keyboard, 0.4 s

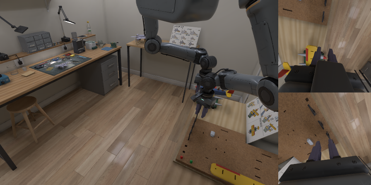R 351 572 668, 0 100 0, -63 -1 78, 27. L 394 542 830, 0 100 1, -87 0 49, 26. Base. Camera 1534, 1 55 84, 100 -1 0

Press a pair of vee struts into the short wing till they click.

R> a53 f15 s64 q16 L> a22 f36 s78
